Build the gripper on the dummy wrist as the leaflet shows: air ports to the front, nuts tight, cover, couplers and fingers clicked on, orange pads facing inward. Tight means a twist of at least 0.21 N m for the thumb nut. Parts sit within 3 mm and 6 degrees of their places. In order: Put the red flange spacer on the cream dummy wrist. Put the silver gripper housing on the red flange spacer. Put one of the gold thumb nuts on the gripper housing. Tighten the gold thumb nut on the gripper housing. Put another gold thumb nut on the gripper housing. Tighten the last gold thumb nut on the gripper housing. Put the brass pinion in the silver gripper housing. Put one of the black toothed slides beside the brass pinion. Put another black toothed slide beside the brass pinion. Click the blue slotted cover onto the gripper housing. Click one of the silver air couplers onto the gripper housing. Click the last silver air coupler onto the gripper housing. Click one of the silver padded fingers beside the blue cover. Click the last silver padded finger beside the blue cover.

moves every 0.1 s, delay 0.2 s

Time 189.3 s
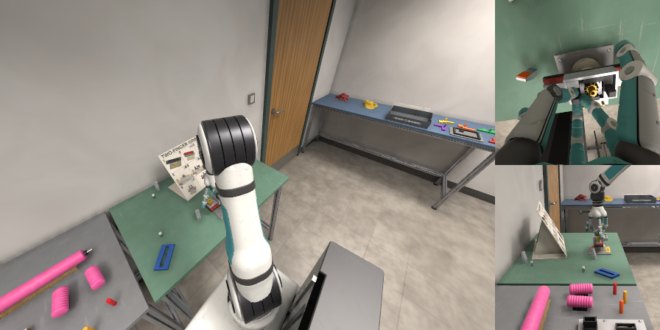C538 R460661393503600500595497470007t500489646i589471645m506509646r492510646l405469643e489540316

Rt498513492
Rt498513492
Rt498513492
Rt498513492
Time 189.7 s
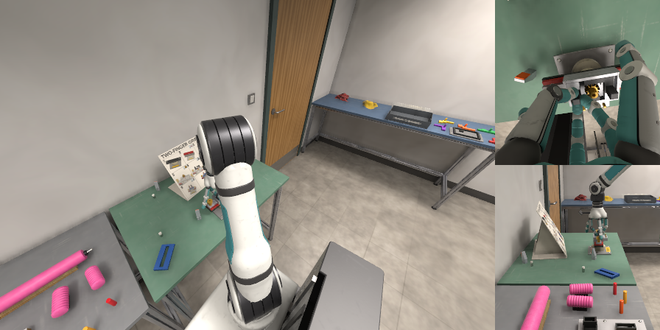C538 R460662393503600500595497470007t500489646i589471645m506509646r492510646l405469643e489540317

R501499500t498513492
Rt498513491r513485487
Rt498513492
Rt498513492
Rt499508495m494495496r508491493l497499498
Rt500502499m499499499r501498499l499500500
Rt500499500m500501500r500501500
R500500499m500501500r500501500
Rt500499500m500501500
Rr500500499l501500500
Rt500496500i504499498m503504500r498503500l497499498
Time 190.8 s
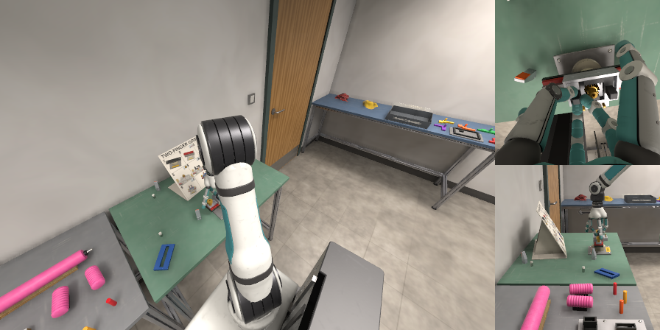C538 R460662393503600500595497470011t500487646i589471645m507510647r491512647l405469643e489540317

Rt500495499m503505499r497503499l498499499
Rt500497500r498503500l499500500
Ri503499498r499501500l498499499
Rm501501500
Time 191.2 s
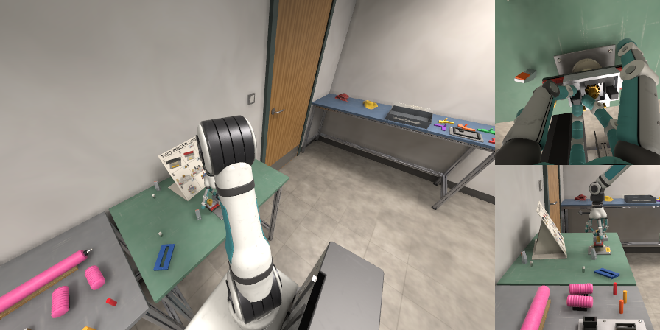C538 R460662393503600500595497470019t500483646i592470643m509514646r489514646l403469642e489540317

Rt500501500m500500501
Rr501499500
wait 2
R501489499501499500500t500496500i506498497m503502500r498502500l494498495
R499481496502496500500t500492500i510497494m506505500r496506500l494498496
R494479488506485502500t500489500i511496493m507508500r494508500l489497492
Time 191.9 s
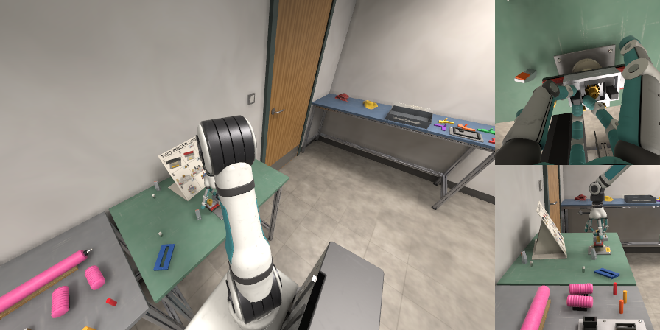C539 R460661393503600500596497471019t500483646i595469642m510515646r489514646l402468641e489540315

R489483480509474504500t500489500i511496492m507509500r493510500l491497493
R486488476512467504500t500489500i509497493m506510500r493510500l494498495
R485494475514465503500t500489500i506498495m507510500r493510500l496499497
R485497475515465502500t500488501i503499497m507510501r493510501l496499497
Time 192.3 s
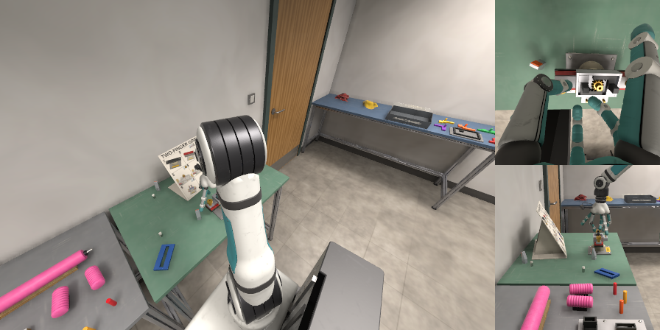C538 R455654387497599513600503504044t500470646i609464632m518524646r482524646l394465635e493535302

R485497474515466501500t500488501m507510501r493510501
R484496473515465500500t500491500i501500499m506508500r494508500l496499496
R483496473514463498500i503499497l496498496
R482497472513461495500
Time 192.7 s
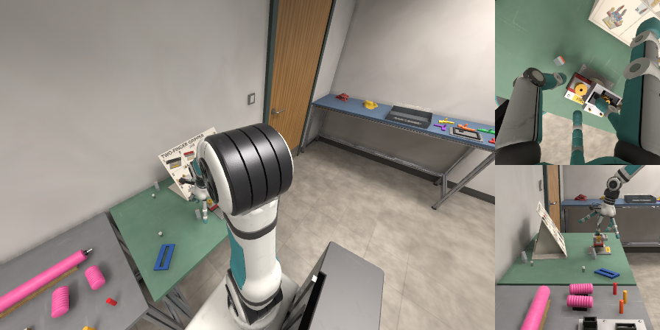C538 R448652376484594531584497555072t500456647i610464632m526536647r474535647l390465632e500532287

R481499472512460493500i503499497l498499498
R480499471510460491500
R480499471508459489500
R480500470507459488500
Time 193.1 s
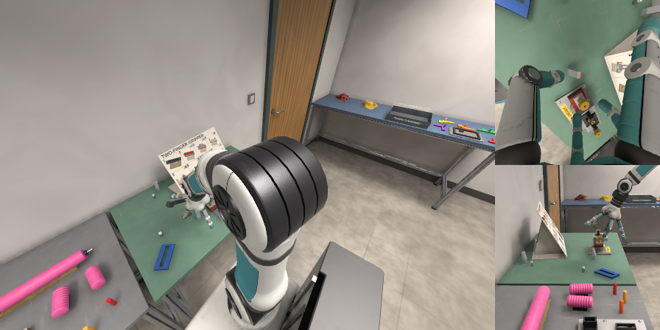C538 R439651364474590535538476590077t500454646i612464630m528538647r473538646l388463629e505532280

R479501470507459489500
R479501471507458489500
R480502471508458489500
R479504471508458490500
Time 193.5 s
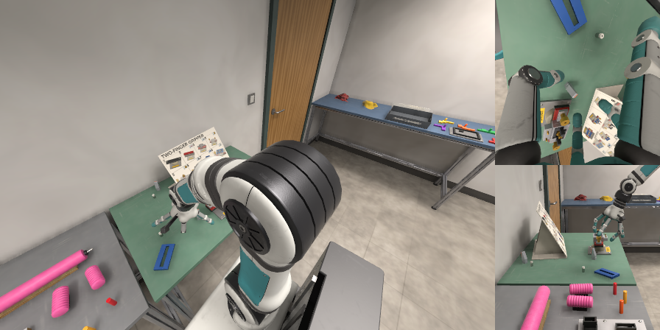C538 R429652351470591528474464590077t500454646i612464630m528538647r472538646l388463629e507532279

R479506471508458491500
R479506471508458491500
R480508471509458492500
R480513471509459493500
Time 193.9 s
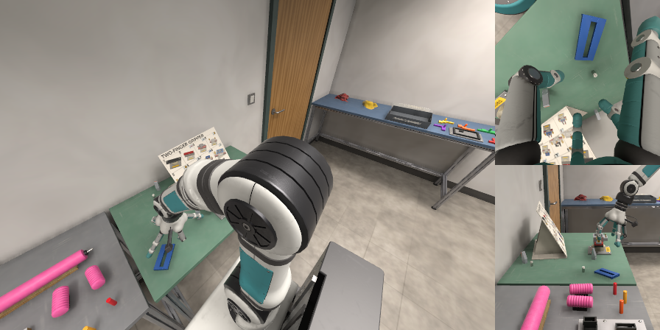C538 R420654338469593521422463550077t500454646i612464630m528538647r472538646l388463629e505532281

R482520473508462493500
R487529481506472495500
R493534490503484498500
R498527496
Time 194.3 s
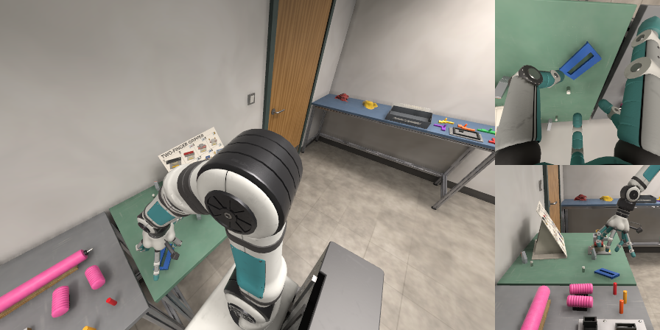C538 R412663327469594516405469498078t500454646i612464630m528538647r472538646l388463629e497532286

R501516499
R502506500
R501501500500500500500
hold
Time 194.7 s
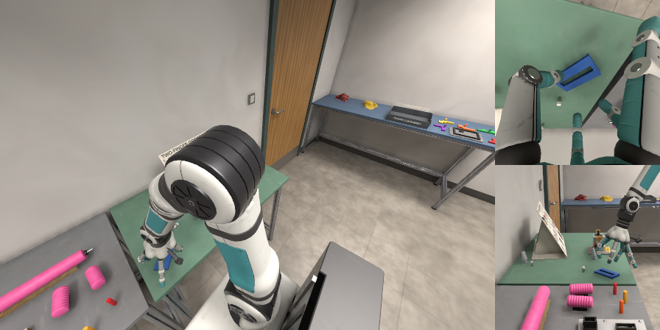C538 R412671325469594515405469492078t500454646i612464630m528538647r472538646l388463629e489533289

R501499501
hold
hold
hold
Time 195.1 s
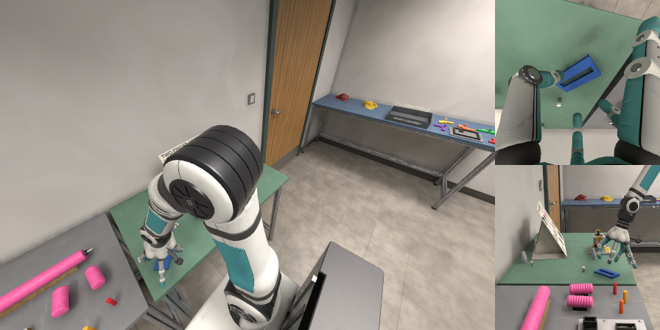C538 R412671325469594515405470492078t500454646i612464630m528538647r472538646l388463629e489533289

hold
hold
R501500501
hold
hold
R501499501
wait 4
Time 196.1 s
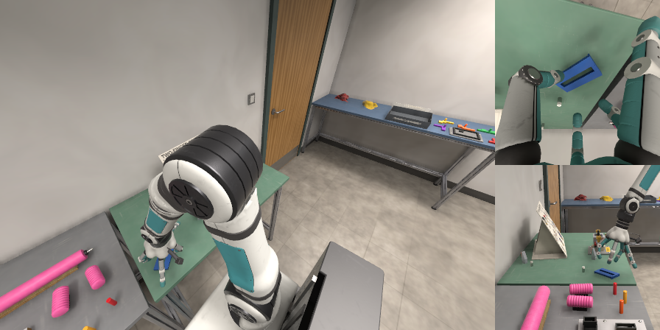C538 R412671326469594515405470492078t500454646i612464630m528538647r472538646l388463629e489533289

hold
R499504501498500496500
R496509503495500490500
R492515504492500484500
R490519505491500482500
R492523505493500484500
R495523504495500489500
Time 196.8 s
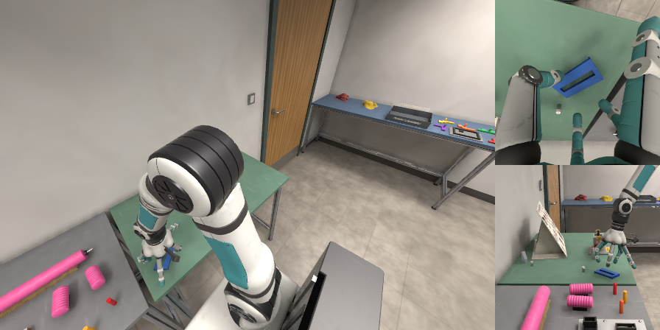C538 R409676327485599507401486494078t500454646i612464630m528538647r472538646l388463629e475537296

R499519501497500494500
R501513500
hold
R501501500
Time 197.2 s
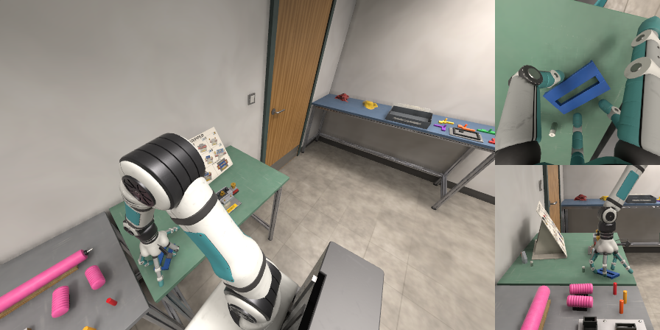C538 R408686327500600500400500495078t500454646i612464630m528538647r472538646l388463629e464543301

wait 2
Rt500501500i501500499m499499500r501499500
Rt500505500m497496500r503496500
Rt500508500m495493500r505494500
Rt500510500m494491500r506492500
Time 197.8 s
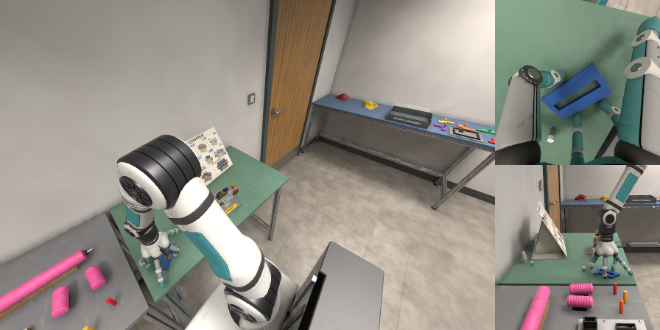C538 R408687327500600500400500495077t500454646i611464631m527538646r473537646l388463629e464543301

Rt500505500m497496500r502497500
Rt500503499i501499499m498498499r501498499l501501501
Rt500510496i499500501m495493497r505493497l506502505
Rt500516493i496501504m492489495r508488495
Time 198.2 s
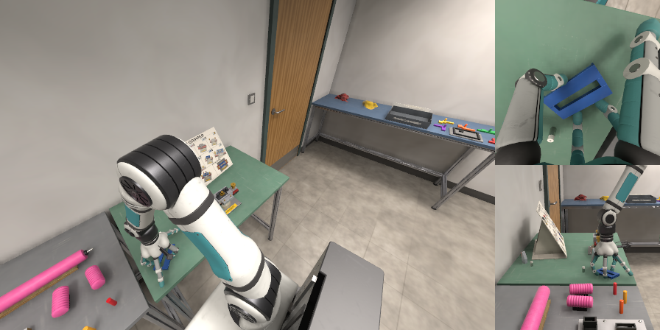C538 R408687327500600500400500495063t500461647i610464632m523532647r477532646l388463630e464543301

Rt500515494i493502506l506502505
Rt500516494i493502506m492487495r508487495l506502505
Ri494502505m493487496r508487496l506502505
Rl506502504
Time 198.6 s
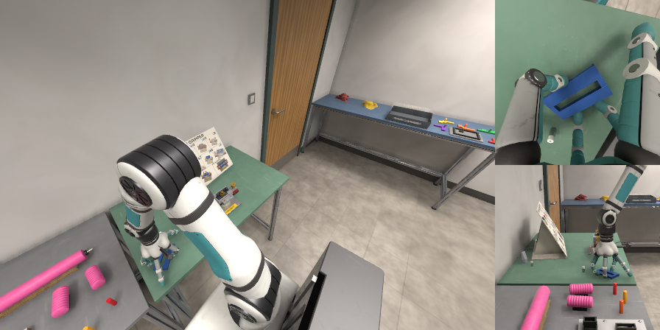C538 R408687327500600500400500495060t500463646i605466636m522532646r478531646l395466635e464543301

Rt500516494i497501502l506502504
R501497500l507502504
R502489501l507502504
R503480502500500501500i501500499r507487495l507502504
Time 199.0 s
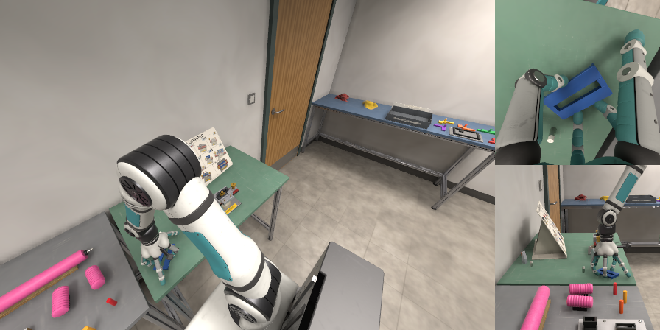C538 R408687327500600500400500495060t500463646i599468641m522531646r478531646l402468640e464543301

R507472507502502504500l506502503
R512466512503504507500
R518464519505507510500
R523464526507509512500
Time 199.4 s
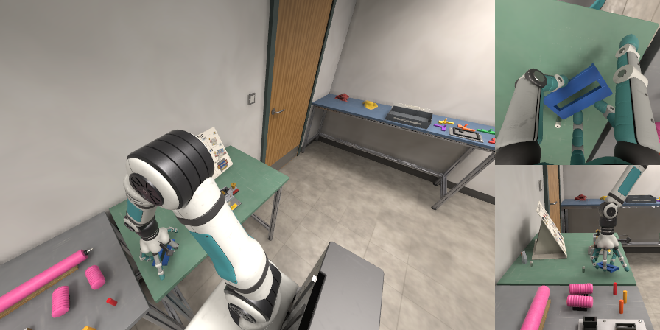C538 R410676330494600502400494497060t500463646i595469643m522531646r478531646l409470644e475538297

R525464528509509513500
R525464528510509513500m494487495r506487495l501500501
R526466529509510512500
R527470531509511510500
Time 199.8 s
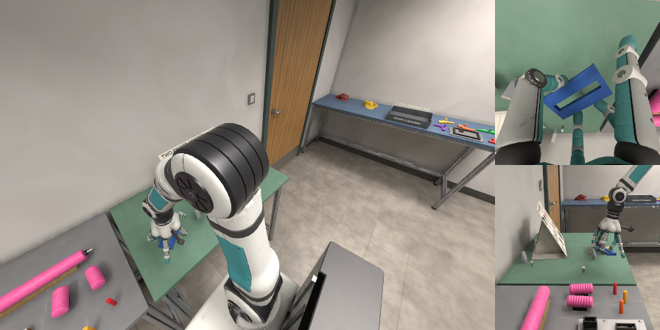C538 R420658344474595519404472510060t500463646i595469643m522531646r478531646l410471645e496532288

R529477534508511507500
R530484537506512504500
R531491539503513502500
R532497540501513500500
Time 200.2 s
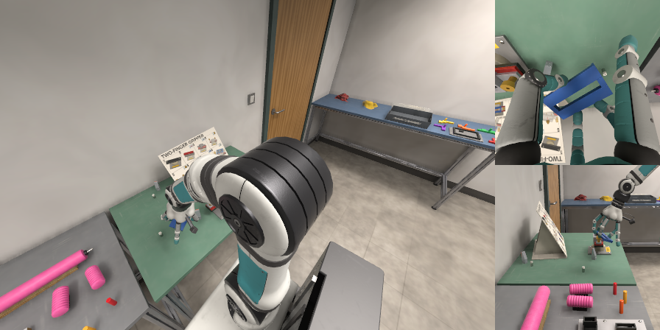C538 R431650357469590531410462521059t500462646i595469643m522531646r478531646l411471645e506532279

R532500541499514498500
R531501542496514496500
R531502542491513494500m495487496r505486495
R532502542486513492500
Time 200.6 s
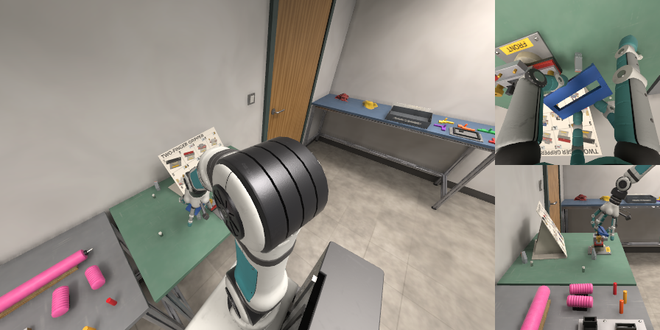C538 R445649374477591535415464539059t500462646i595469643m522531646r478531646l411471645e502532283

R531503542483513491500
R530504541481513491500
R526508536482511492500
R521511528485509494500
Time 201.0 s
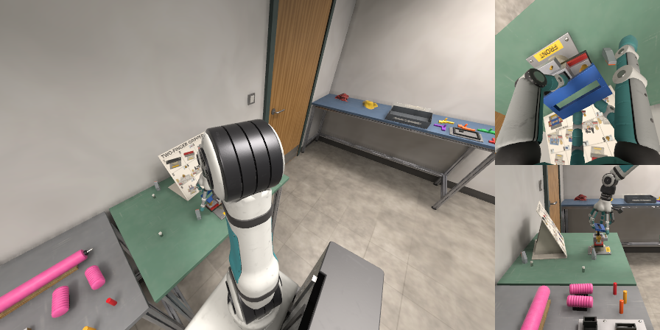C538 R458650391493599515422485561060t500462646i595469643m522531646r478530646l411471645e495535302

R513513516491505496500
R505512505
R501507499
hold
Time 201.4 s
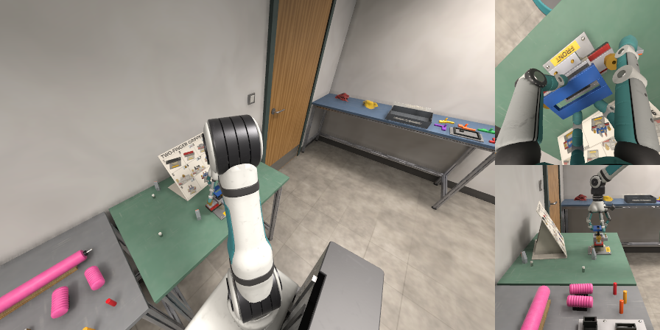C539 R465656399499600499427500568060t500462646i595469643m522531646r478530646l411471645e491540316

hold
hold
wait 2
R500498498
hold
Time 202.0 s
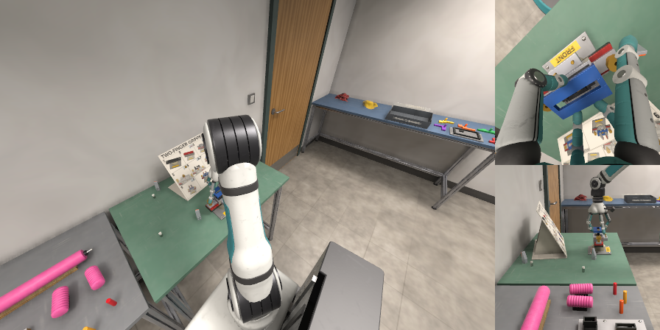C538 R464657399500600500427500568060t500462646i595469643m522531646r478530646l411471645e491540317

Rm496486496
hold
hold
hold
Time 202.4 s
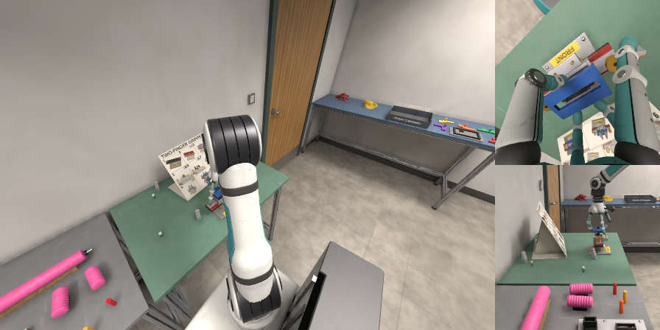C538 R464656398500600500427500568060t500462646i595469643m522530646r478530646l411471645e491540316

R501499499
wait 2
R501500499
R501503500500501501500
R501505500
R501505500500501500500
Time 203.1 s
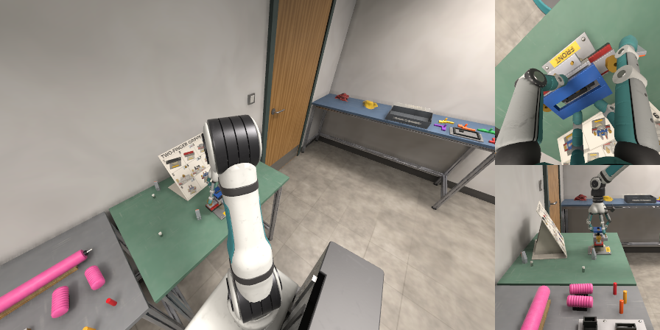C538 R464658399499600500427499569060t500462646i595469643m523530646r478530646l411471645e491540317

R501504499
R500504499
R500504499
R501504499r504486496
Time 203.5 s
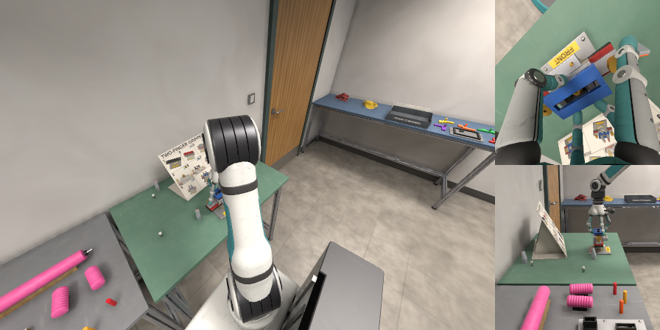C538 R464660398499600500428499569060t500462646i595469643m523530646r478530646l411471645e491540318

R501504499
R501504500
R501506499
R501499499
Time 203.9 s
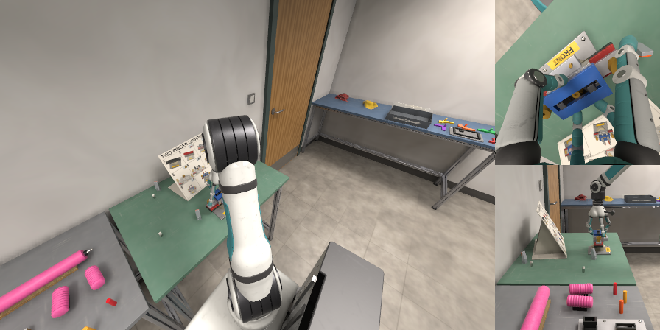C538 R464661399499600500428499569059t500462646i595469643m523530646r478530646l411471645e491541319

hold
hold
hold
hold
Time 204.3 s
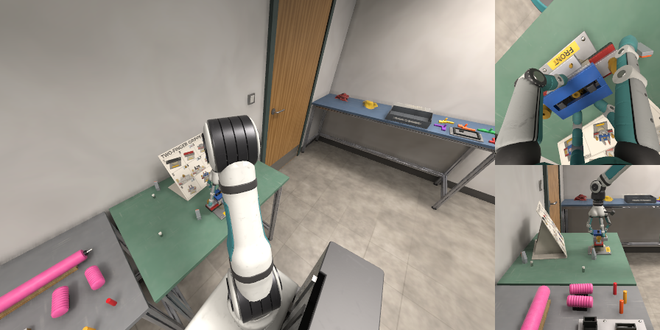C538 R464661399499600500428499569059t500462646i595469643m523530646r478530646l411471645e491541319

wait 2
R501502500
R501504500
R500505500
R500507499
R500499500
R501499500
hold
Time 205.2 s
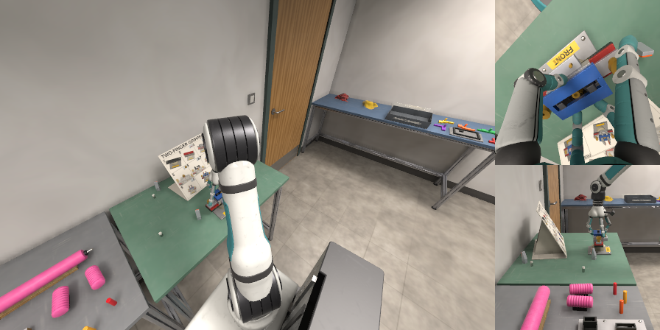C538 R464661399499600501428499569059t500461646i595469643m522529645r478529645l411471645e490541319

hold
hold
Rt500518494r503486496
hold
hold
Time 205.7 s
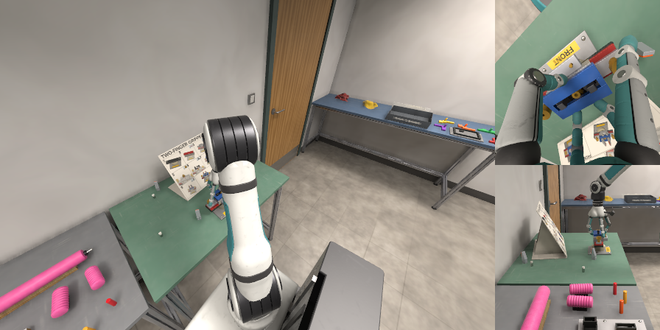C538 R464662399499600500428499569059t500461646i595469643m523529646r478530646l411471645e491541319

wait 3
R500499499
R500500499501499500500
R500502499
R500504499
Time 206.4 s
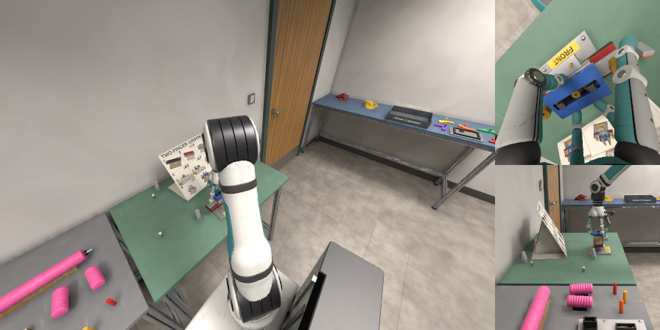C538 R464662399499600500428499569059t500461646i595469643m522529646r478529646l411471645e491541319

R501505499
R501504499
R501502499
hold
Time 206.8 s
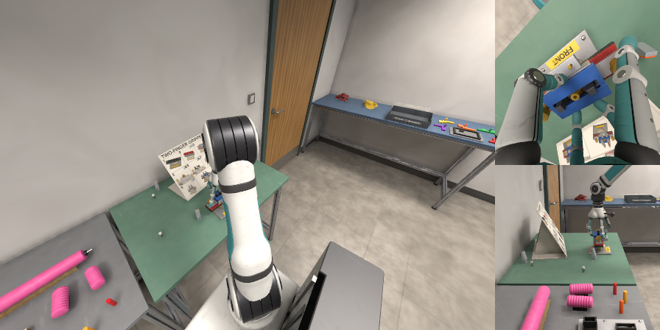C538 R464664399499600501427499568059t500461646i595469643m522529646r477529646l411471645e490541320

Rm497488496
hold
R501499499
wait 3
R501499499
hold
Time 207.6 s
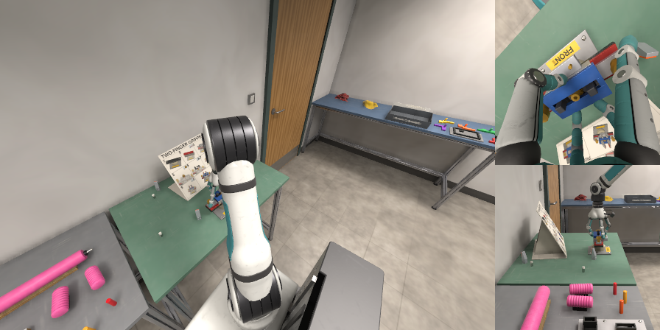C538 R464664399499600501427499568059t500461646i595469643m522529646r477529646l411471645e490541320

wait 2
Rt500517494m496490497r504489496
Rt500508498i502499499m499495499r501495499
Rt500499500i501500500m501500500r499500500
hold
Rt500499500m501500500r499500500
Rt500499500m501500500r499500500
Rt500498500i504498497m502502500r498502500l496499498
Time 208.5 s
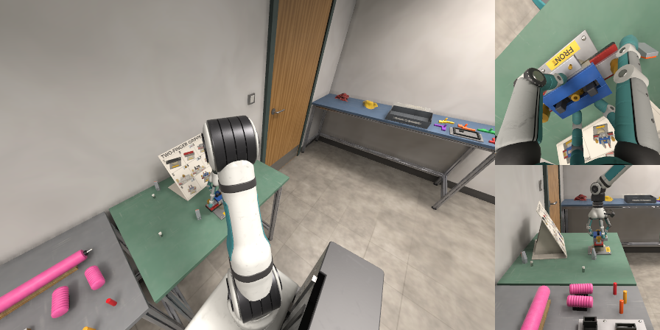C538 R464664399499600501427499568063t500459646i594470644m523531646r477531646l411471645e490541320

Rt500498500m502503500r497503500
hold
Rt500501500i507498496r499502500l493498496
Rt500501500i508498495l487496492
Ri512496491m500501500l487496491
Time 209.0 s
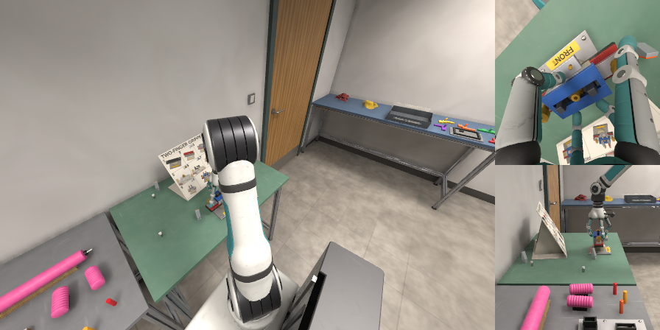C538 R464664399499600501427499568069t500457647i596469643m525534646r474534647l406469643e490541320

Rt500499500i508498494l489497492
Ri506498495l492498494
Ri507498494l493498494
Ri506498494
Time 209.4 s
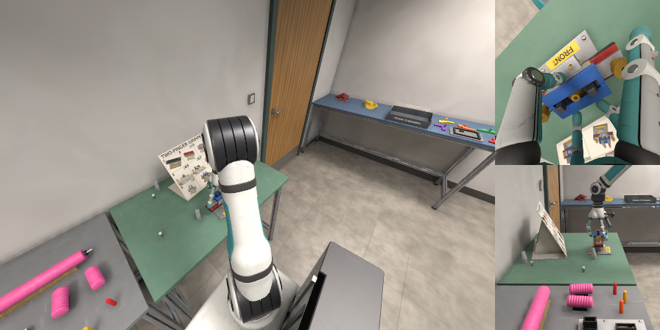C538 R464664399499600501427499568069t500457647i606466635m525534646r474534647l391465633e490541320

R500496499l497499497
R500492499499500499500
R501490499i504499496
R501491500i504499496
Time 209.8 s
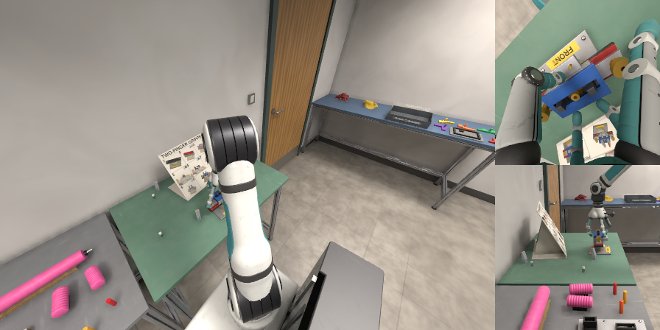C538 R464662398500600500427500568070t500457647i609465633m525535646r474534647l389464631e490541319

R501494500
hold
R500499499
hold
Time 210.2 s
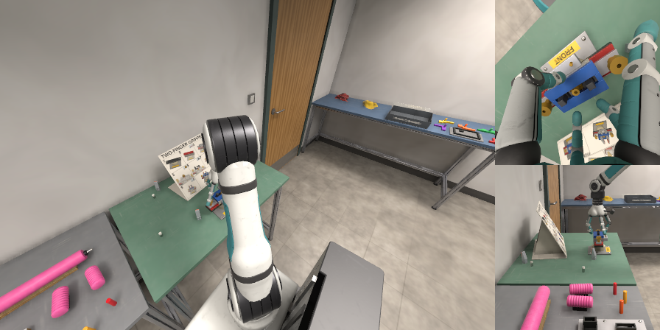C538 R464660399500600500427500568070t500457647i609465633m525535646r474534647l389464631e491541318

Rt500501500r501500500l498499498
Rt500504500m498497500r503497500
Rt500508500m496494500r505494500
Rt500510500m494491500r506492500
Rt500511500m493490500r507491500
Rt500506500m497496500r503496500
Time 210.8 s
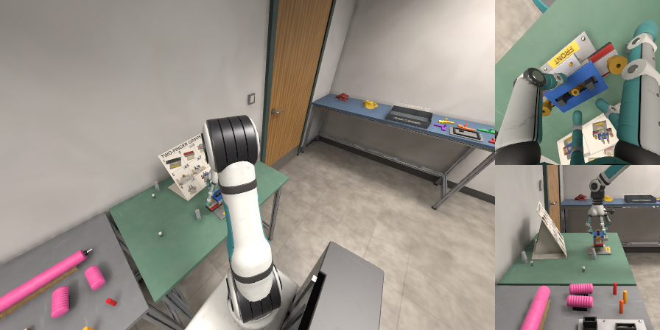C538 R464660399500600500427500568060t500462647i609465633m523531647r478531647l388464630e491541318

Rt500506498i503499497m497496498r503496498l501500500
Rt500501500i504499496m499499500r501499500l500500499
Rt500503500m497497500r503497500
Rt500504499i503499497m498497499r502497499l498499498
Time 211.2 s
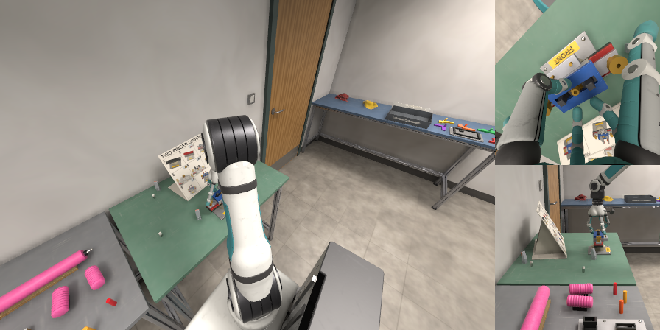C538 R464660399500600500427500568042t500472646i609465633m517524646r483524646l389464631e491541318

Rt500499500m500501500r499500500
Rt500501501i504498496m499499501r501499501l496499496
Rt500504499i503499497m498497499r502497499l497499497
Rt500499501m501501501r500501501l497499497
